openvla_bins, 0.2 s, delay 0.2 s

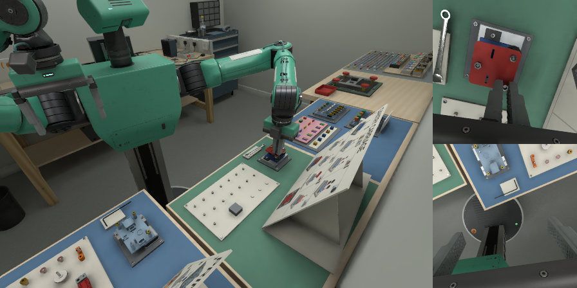R -317 -52 476, 5 82 58, -85 33 -40, 110. L 225 24 792, 5 82 57, 76 34 -56, 7. Camera 556, -5 -82 -58

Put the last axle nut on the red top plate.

128 128 128 128 128 128 255 128 128 128 132 198 177 1
